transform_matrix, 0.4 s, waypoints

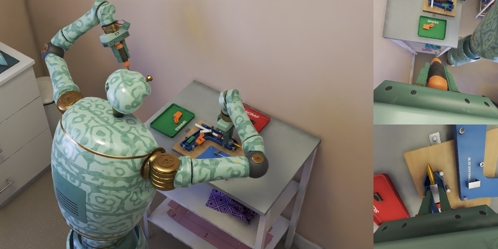R 535 -203 46, 0 0 -100, -100 -9 0, 17. L 448 293 257, 0 -43 -90, -100 0 0, 31. Base. Camera -623 -1019 1514, 53 48 -70, 67 -75 0
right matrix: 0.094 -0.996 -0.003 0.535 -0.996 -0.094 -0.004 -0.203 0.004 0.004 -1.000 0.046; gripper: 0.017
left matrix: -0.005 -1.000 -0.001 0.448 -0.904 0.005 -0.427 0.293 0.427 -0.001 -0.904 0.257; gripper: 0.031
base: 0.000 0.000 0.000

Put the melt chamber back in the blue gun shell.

right matrix: 0.098 -0.995 -0.004 0.535 -0.995 -0.098 -0.001 -0.203 0.000 0.004 -1.000 0.044; gripper: 0.000
left matrix: -0.004 -1.000 -0.002 0.448 -0.904 0.005 -0.428 0.293 0.428 -0.001 -0.904 0.257; gripper: 0.000
